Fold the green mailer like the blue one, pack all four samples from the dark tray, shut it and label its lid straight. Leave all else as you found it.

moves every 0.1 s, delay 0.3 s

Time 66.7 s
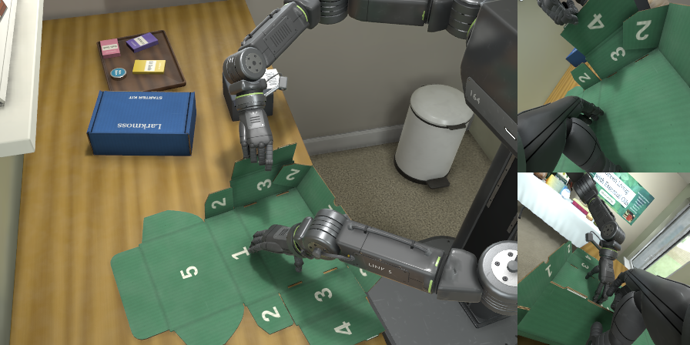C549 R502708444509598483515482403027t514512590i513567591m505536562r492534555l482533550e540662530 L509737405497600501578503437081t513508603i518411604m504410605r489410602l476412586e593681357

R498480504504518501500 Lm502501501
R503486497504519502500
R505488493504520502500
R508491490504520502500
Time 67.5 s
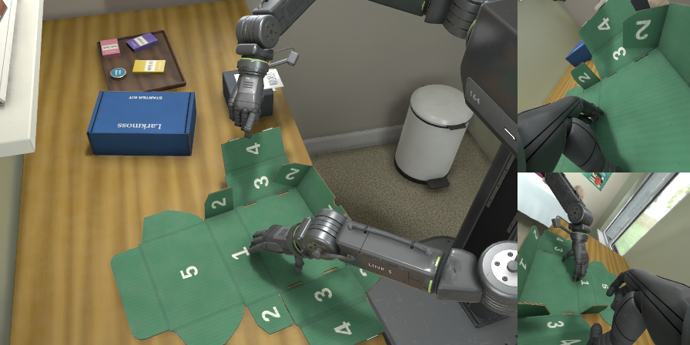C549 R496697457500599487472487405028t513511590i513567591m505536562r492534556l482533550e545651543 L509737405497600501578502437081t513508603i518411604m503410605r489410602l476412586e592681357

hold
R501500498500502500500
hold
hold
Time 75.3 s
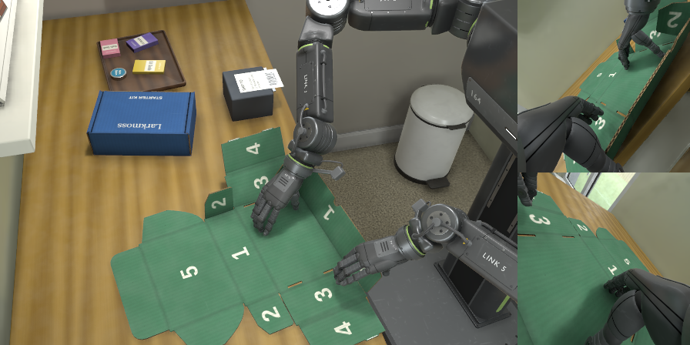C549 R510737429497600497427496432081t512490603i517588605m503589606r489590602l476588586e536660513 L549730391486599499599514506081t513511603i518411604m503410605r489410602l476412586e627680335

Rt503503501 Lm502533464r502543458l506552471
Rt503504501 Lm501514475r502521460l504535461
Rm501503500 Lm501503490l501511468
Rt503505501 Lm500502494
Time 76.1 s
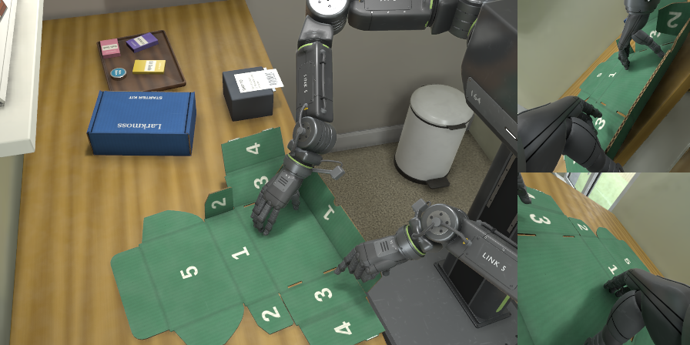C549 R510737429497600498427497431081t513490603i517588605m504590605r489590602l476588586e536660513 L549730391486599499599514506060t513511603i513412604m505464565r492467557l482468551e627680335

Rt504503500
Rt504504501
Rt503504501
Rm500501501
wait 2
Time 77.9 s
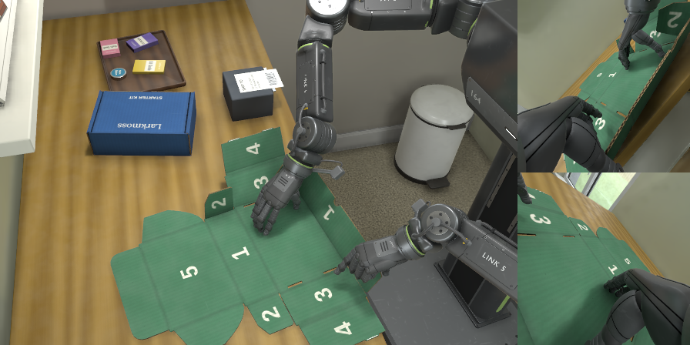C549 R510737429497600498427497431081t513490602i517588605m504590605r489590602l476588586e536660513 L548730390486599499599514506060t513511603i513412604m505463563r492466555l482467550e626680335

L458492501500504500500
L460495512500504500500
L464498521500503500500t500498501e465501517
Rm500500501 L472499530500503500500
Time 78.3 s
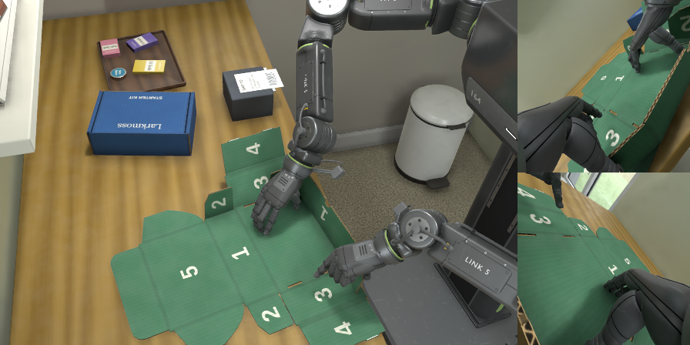C549 R510737429497600498427497431081t513490602i517588605m504590605r489590602l476588586e536660513 L538728387486599499599514503061t513511603i513412604m505463563r492466555l482467550e620678337

L480501536500504500500t501498501
L491503540500504500500
L500506541500504500500
L510511539500503500500
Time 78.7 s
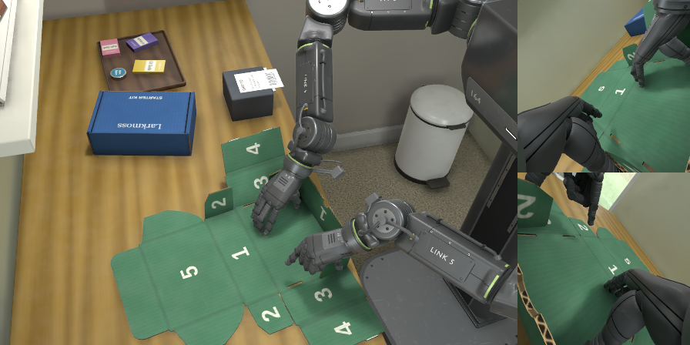C549 R510737429497600498428497431081t513489602i517588605m503590605r489590602l476588586e536660513 L523726394487599500599513498061t512511603i513412604m505463563r492466555l482467550e608678343

L516513533500503501500
L513510522t502500500
L505504507500501500500e499501501
L494495489500499499500e500492496
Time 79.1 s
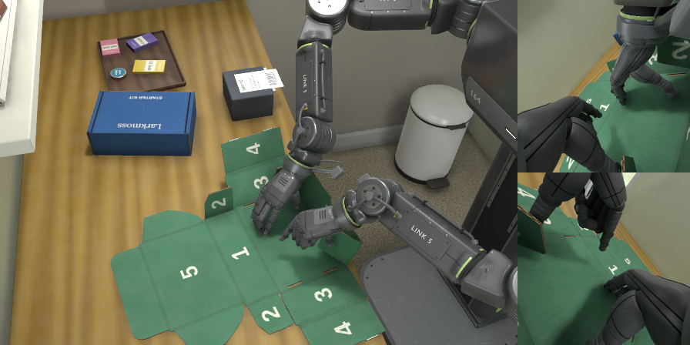C549 R510737429498600498428497431081t513489602i517588605m503590605r489590602l476588586e536660513 L523727409487599500599513493060t512510603i513412604m505463563r492466555l482467550e601682349

L486486474500497500500t503501500e503485491
L489481464500496500500
Rm500500502 L497479461500496500500t501501500
L507474461500496500500t499501500
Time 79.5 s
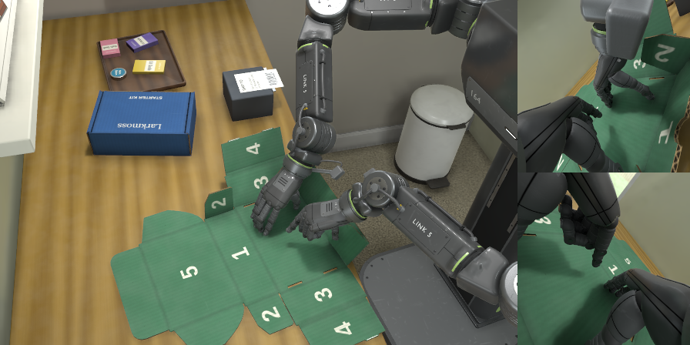C549 R510737429498600498428497431081t513489602i517588605m503590605r489590602l476588586e536660513 L526730414486599501599514491059t512509604i513412604m505463563r492466555l482467550e601684350

L513470462500497500500t498498501i499503501
L511477465500499498500t498493501i499508500
L506490467500500497500t499490498i499512494
L497500469500501496500t500488494i500512490
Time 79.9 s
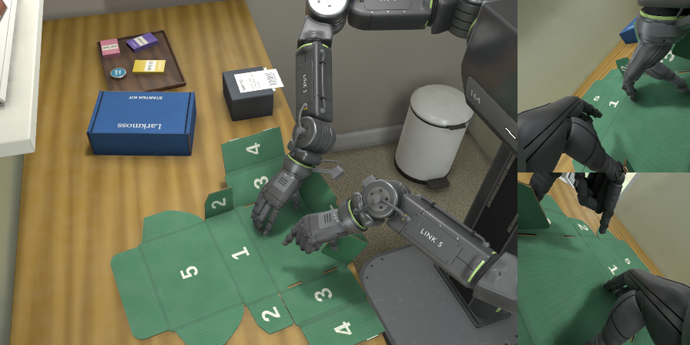C549 R510737429498600498428497431081t513489602i517588605m503590605r489590602l476588586e536660513 L524721400486599500599514496060t514510603i513412604m505463563r492466555l482467550e605677344

L491505469500502496500i501511487
L484507469500503496500i500503494
L480508470500503496500i500503495e494493501
L477509471500502496500t499505491i500502498
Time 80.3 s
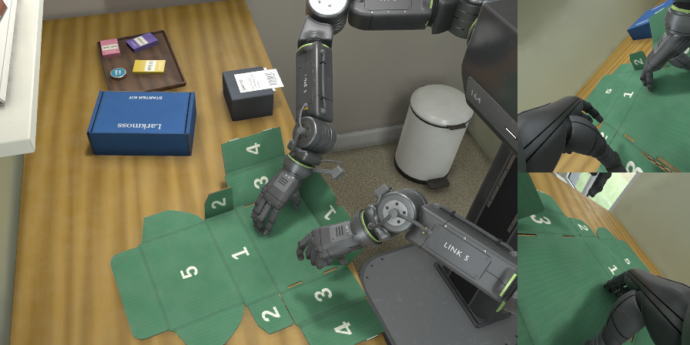C549 R510737429497600498428497431081t513489602i517588605m503590605r489590602l476588586e536660513 L527715389488599500599512497048t512504603i512423603m505463563r492466555l482467550e613673339

L475509473500502497500t499500487
L473513474500502499500
L470516474500501502500t500496494
L468523475500500505500t500497497
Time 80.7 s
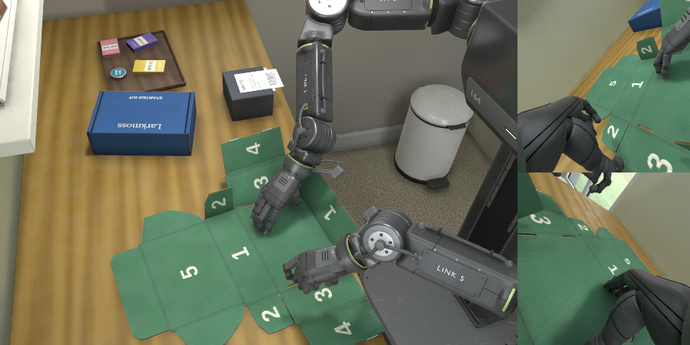C549 R510737429497600498428497431081t513489602i517588605m503590605r489590602l476588586e536660513 L520718377494600500600506493034t513494600i513431592m505463563r492466555l482467550e611671339

L468528477500500507500t500496500i501505499m500500499
L476530483500500507500t499500500i500501500m500501500
L486529491t500497500i500503500m500500499
L494528497t500500499i499497501m500500501
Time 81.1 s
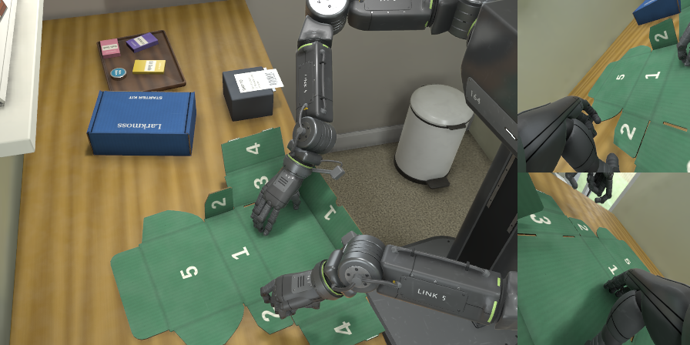C549 R510737429497600498428497431081t513489602i517588605m503590605r489590602l476588586e536660513 L509723367493600501599507492030t513491591i513432591m505463563r492466555l482467550e606673343

L498526500i500498500
L499518500500500501500
hold
hold
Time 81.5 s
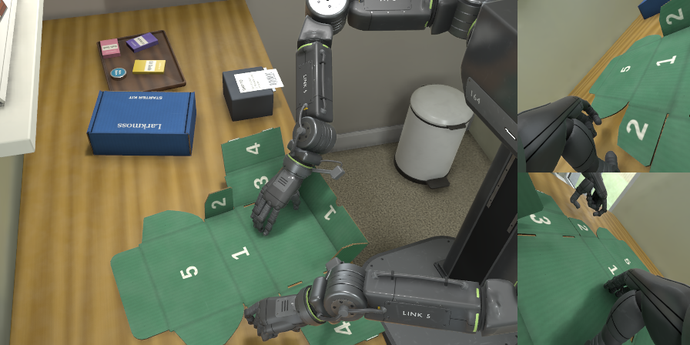C549 R510737429497600498428497431081t513489602i517588605m503590605r489590602l476588586e536660513 L503734363487599501599513492027t513488591i513435591m505463562r492466555l482467550e603679347

hold
hold
Rm500501501
L499502499
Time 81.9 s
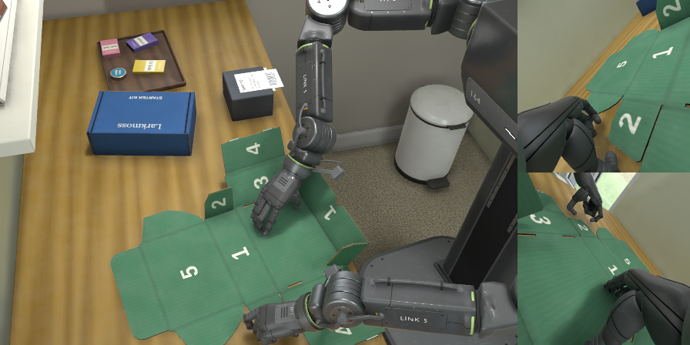C549 R510737429497600498428497431081t513489602i517588605m503590605r489590602l476588586e536660513 L503738363486599501599514491028t513489591i513433591m505463563r492466555l482467550e602681348

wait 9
Rm501501501
hold
hold
hold
Rm500501501
hold
hold
hold
hold
hold
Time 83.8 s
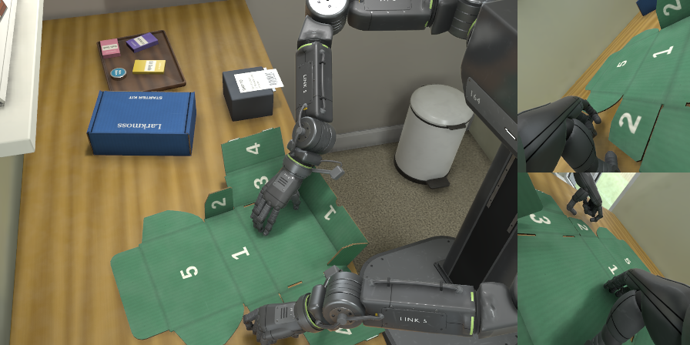C549 R510737429498600498428497431081t513489602i517588605m503590605r489590602l476588586e536660513 L503738363487599501599514492028t513489591i513433591m505463563r492466555l482467550e602681348

hold
Rm500501502
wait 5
L499506501500499500500
L499511502
L499510503
L498506504
L497505506t501500500e495500503
L495505507e496499503
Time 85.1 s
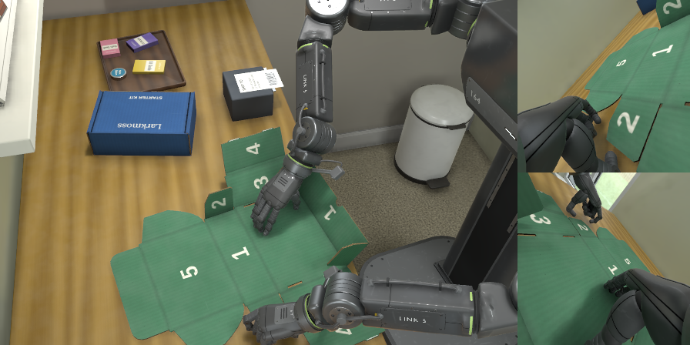C549 R510737429497600498428497431081t513489602i517588605m503590605r489590602l476588586e536660513 L502740364486599501599514492028t513489591i513433591m505463563r492466555l482467550e602682348

L496505506t504501500
L497504504t504501500
L497500503
Rm501500501 L497495503500500501500t506501500
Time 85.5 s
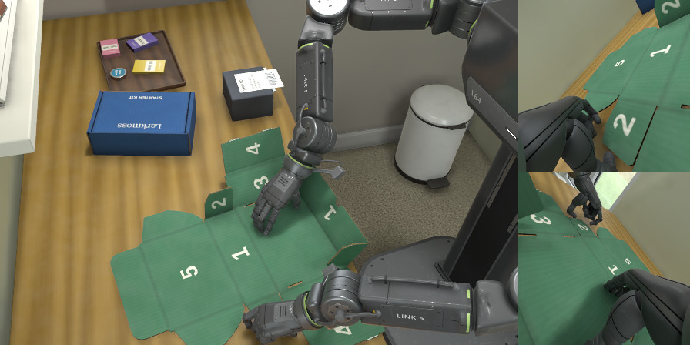C549 R510737429497600498428497431081t513490602i517588605m503590605r489590602l476588586e536660513 L502740365487599501599513492028t511488590i513433591m505463563r492466555l482467550e601681349

L497488504t507501500
L497482506
L495477510t508500500
L493475515t509499499
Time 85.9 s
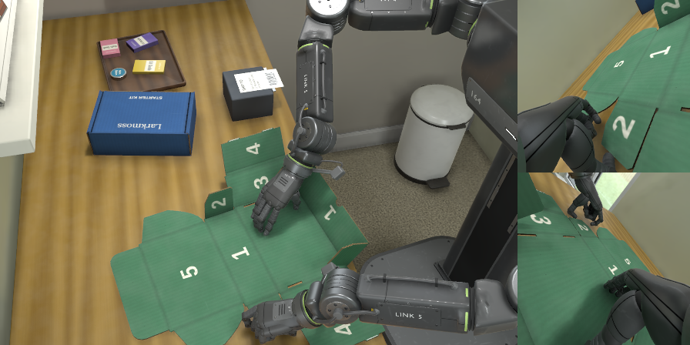C549 R510737429497600498428497431081t513490602i517588605m503590605r489590602l476588586e536660513 L502740365487599501599513492029t510489591i513433591m505463563r492466555l482467550e601681349

L489474522
L486475529t511499499
L483482536
R500511501m502501501 L480491540t512500499
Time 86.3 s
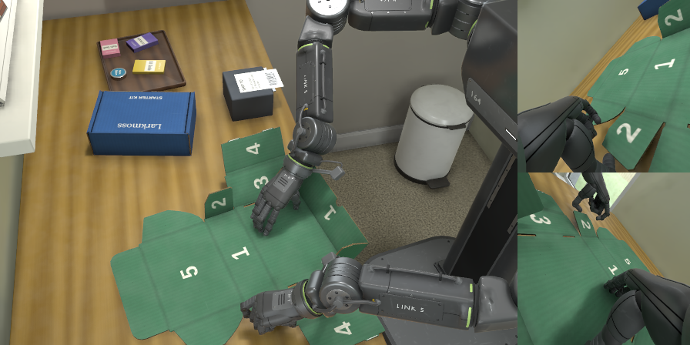C549 R510737429497600498428497431081t513489602i517588605m503589605r489590602l476588586e536660513 L501732367486599500599514492029t509490591i513433591m505463563r492466555l482467550e601678348

L479504541t510501500e477501522
Rm502500501 L480514539
L483522534t502505501
L486525530t501503500
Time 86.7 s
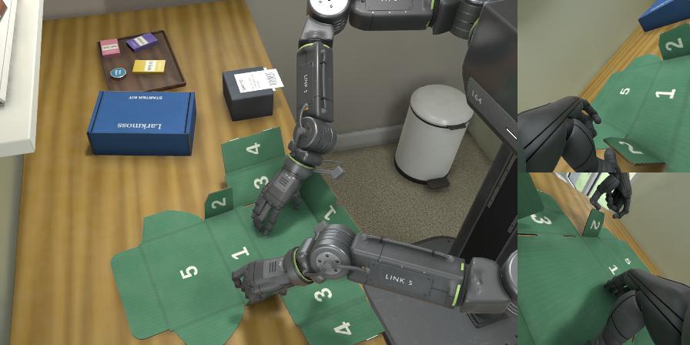C549 R511737429498600498427497431081t513490602i517588605m503590605r489590602l476588586e536660513 L496722378486599501599514492025t515486589i513433591m505463563r492466555l482467550e595675352

L489531523t499503500
L492533517t498502500
Rm500500502 L495524509t497502500
L499510503t496501500
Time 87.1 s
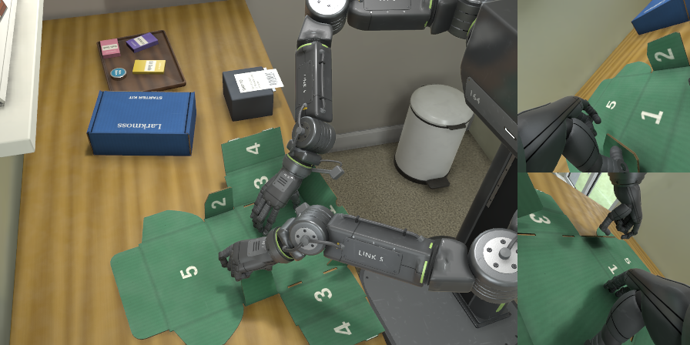C549 R510737430498600498427497431081t514490602i517588605m504590605r489590602l476588586e536660513 L490729391486599501599514492028t521489590i513433591m505463563r492466555l482467550e588678361

L502489495t496500500
L504475489t495500500
L507469480t495500500e509482478
L511472474t496499500
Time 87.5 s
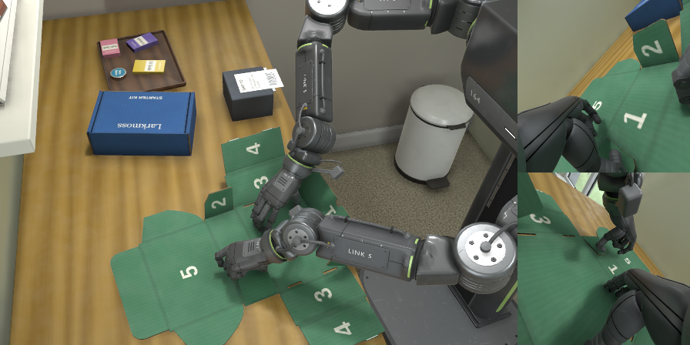C549 R510737430498600498427497431081t514490602i517588605m504590605r489590602l476588586e536660513 L489737396486599501599514492029t518490591i513433591m505463563r492466555l482467550e586683366

L515477467t499499500
L517477464500501499500
Rt502504501m500500502 L520478465500504498500
L525481469500508497500
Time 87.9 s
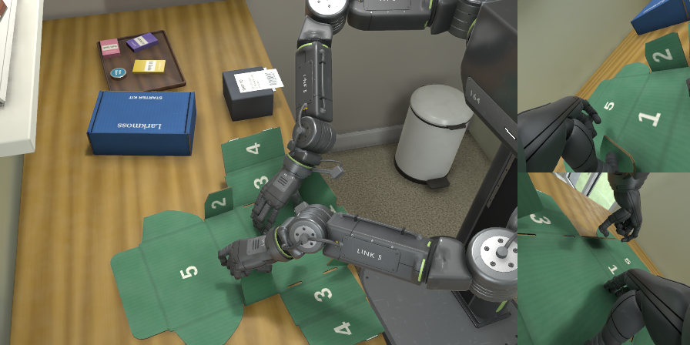C549 R510737429498600498428497431081t514490602i517588605m504590605r489590602l476588586e536660513 L490729392486599500599514492029t513490591i513433591m505463563r492466555l482467550e589678359

L536489474500512495500
Rm500500501 L547494477499515494500
L553499478500516495500
L554503477500515497500e549494473
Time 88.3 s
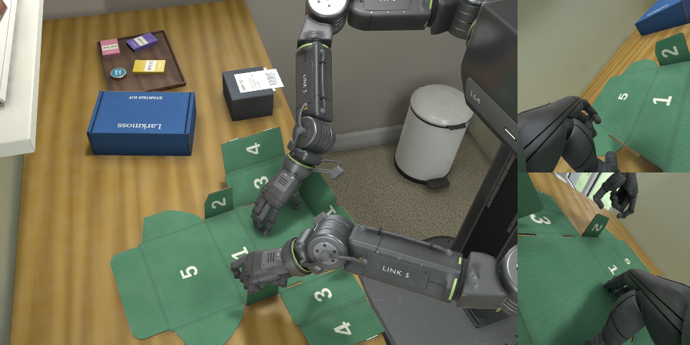C549 R510737429497600498428497431081t514490602i517588605m504590605r489590602l476588586e536660513 L497720379487599501599513490028t513489591i513433591m505463563r492466555l482467550e597673349

Rm500500501 L553510474501512499500e549496477
L551517473501510502500
L545526474502509503500
L538534477503509504500m500500499
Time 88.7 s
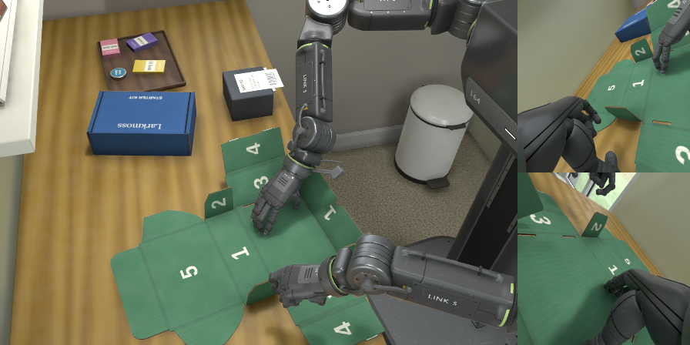C549 R510737429497600498428497431081t513489602i517588605m503590605r489590602l476588586e536660513 L516718369492600501595508470028t513489591i513433591m505463563r492466555l482467550e612671339

L524543485502507503500
L511546493
L502535499
hold
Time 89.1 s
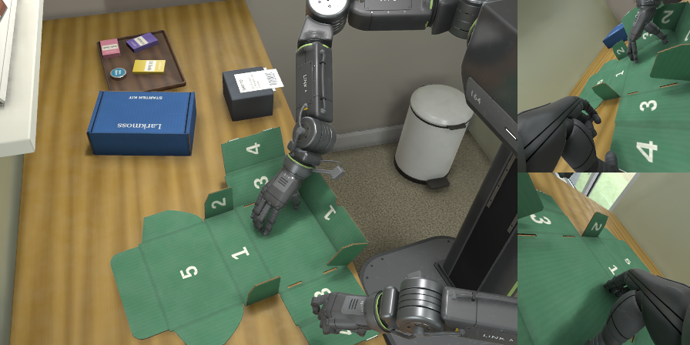C549 R510737429498600498428497431081t513490602i517588605m503590605r489590602l476588586e536660513 L533726359489599505590512459028t513489591i513433591m505463563r492466555l482467550e629672333

L499505501
hold
hold
hold
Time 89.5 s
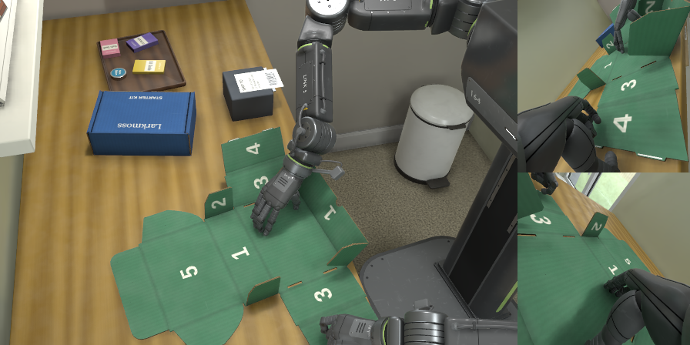C549 R510737429498600498428497431081t513489602i517588605m503590605r489590602l476588586e536660513 L536738358487599506589514456028t513489591i513433591m505463562r492466555l482467550e631677333

Rm501500502
hold
hold
hold
hold
Rm501500501
hold
Rt503504501
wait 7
L498506500
L497510500501501499500
L497510502
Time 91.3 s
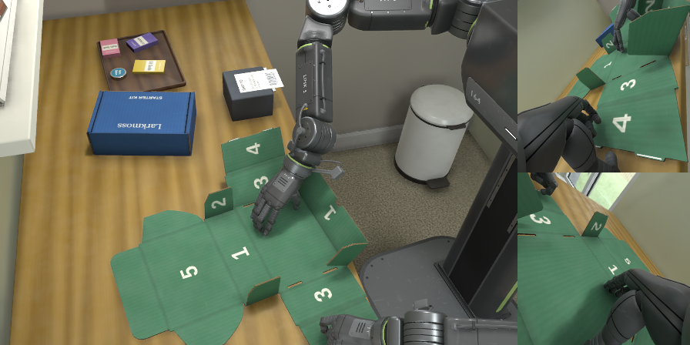C549 R510737429498600498427497431081t513489602i517588605m503590605r489590602l476588586e536660513 L536738358487599506589514456028t513489591i513433591m505463562r492466555l482467550e631677333

L497506503
Rm501500502 L496505506
L495505508t501500500
L496505508
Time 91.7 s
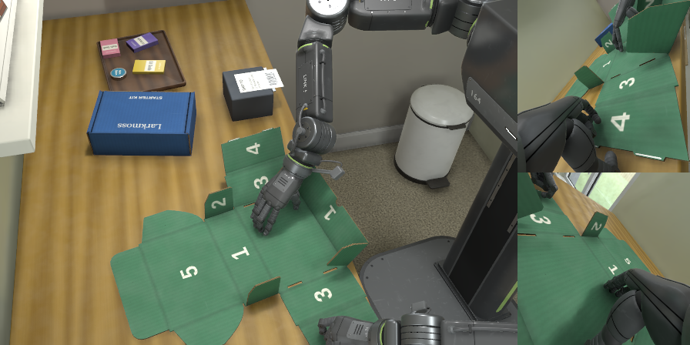C549 R510737429498600498427497431081t513490603i517588605m503590605r489590602l476588586e536660513 L535740358488599506589514456028t512489591i513433591m505463562r492466555l482467550e630678334

hold
L498502503t504500500
L497499503
L497495503t506500500
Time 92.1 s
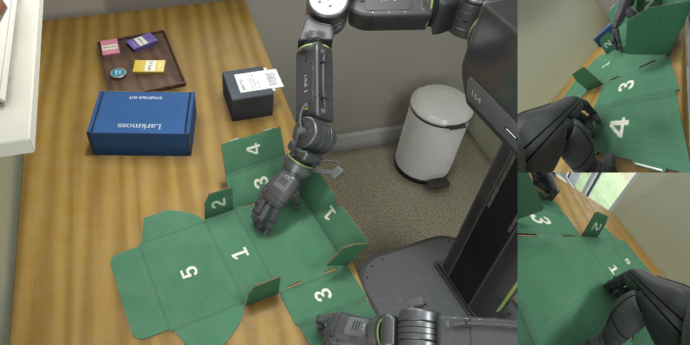C549 R510737429497600498427497431081t513490603i517588605m503590605r489590602l476588586e536660513 L535740360488599506589513455028t510489591i513433591m505463562r492466555l482467550e629678334

L497491504
L497486506t507498499
L496483508
L494481512e497490498
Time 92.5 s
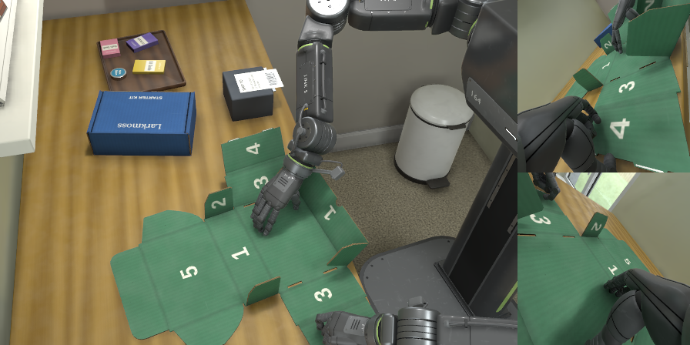C549 R510737429497600498427496431081t513490603i517588605m503589606r489590602l476588586e536660513 L534739360488599506588513455030t510490591i513433591m505463562r492466555l482467550e629678334

Rm502501501 L493481516t507497499
L491482519t508497499
L490485521
L491492517
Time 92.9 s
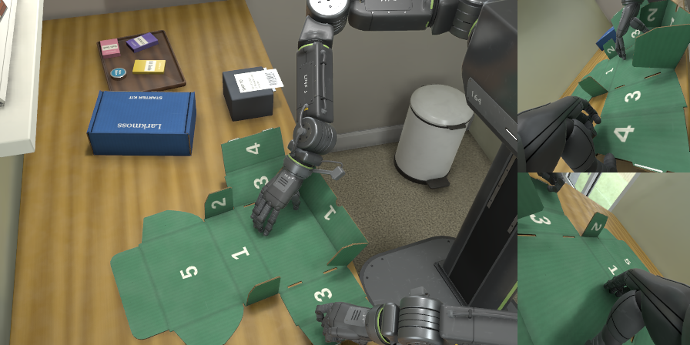C549 R510737429497600498427496431081t513490602i517588605m503589606r489590602l476588586e536660513 L534734361488599506588514455029t511490591i513433591m505463562r492466555l482467550e629676334

Rt504503500 L494499511t510497498
Rm503501501 L500503499
L505501486
Rm501500501 L508507481
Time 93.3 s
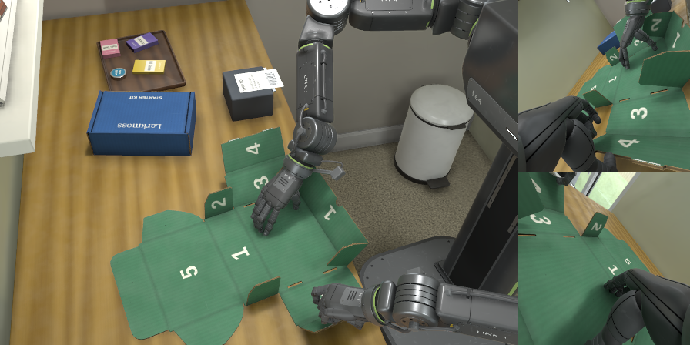C549 R510737429497600498427497431081t513490603i517588605m503590605r489590602l476588586e536660513 L532726367488599506588513455028t512489590i513433591m505463562r492466555l482467550e626673333

L507517482
L506524485t500502500
L505526487500500500500t499502500
Rt502503501 L503524491501500502500t495502500
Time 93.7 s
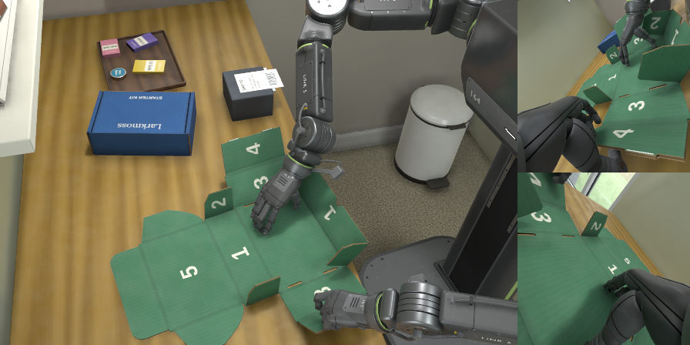C549 R510737430497600498427497431081t514490602i517588605m504590605r489590602l476588586e536660513 L533729363488599507588514455026t520486590i513433591m505463562r492466555l482467550e628673333

L502521495502500504500t494502500
L500514498t494501500
Rm500500502 L500507499500500502500
hold
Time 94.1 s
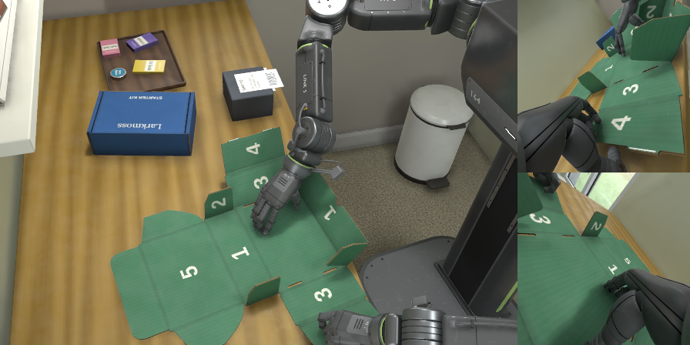C549 R510737429498600498427497431081t514490602i517588605m504590605r489590602l476588586e536660513 L535737359487599508588515455027t518488590i513433591m505463562r492466555l482467550e630676333

hold
Lt500501500
Rm501500501
Li499500501
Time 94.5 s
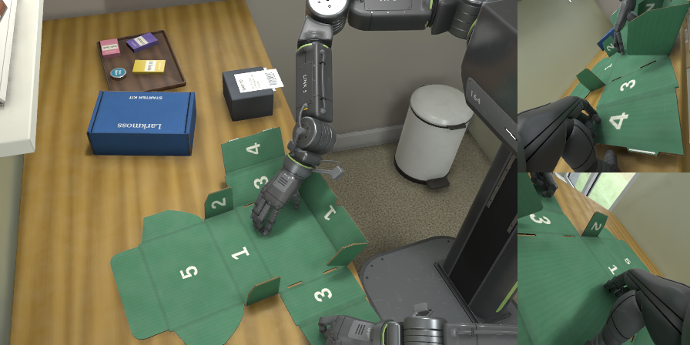C549 R510737429497600498427497431081t513490602i517588605m503590605r489590602l476588586e536660513 L535740358484598508588518455028t513488590i513433591m505463562r492466555l482467550e631678334

hold
hold
hold
hold
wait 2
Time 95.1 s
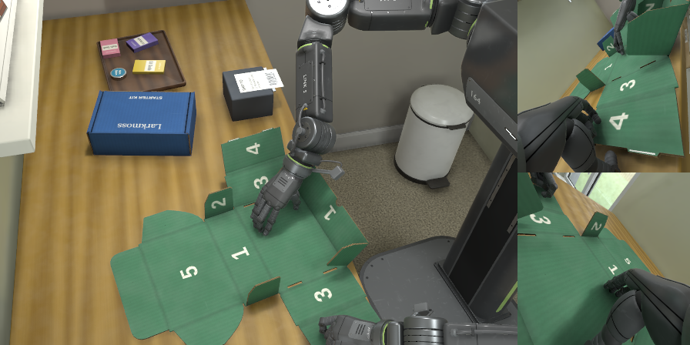C549 R510737429498600498427497431081t513490602i517588605m503590605r489590602l476588586e536660513 L535740358484598508588518455029t513489590i513432592m505463562r492466555l482467550e631678334

hold
Li500499500
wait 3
Rm500500502
Li500501500
hold
L498501502
L495501508
L492499515500501500500
L492489519501507500500
L493478519501513499500e490494501
L495469518503517498500e487492501
L495465519504519497500
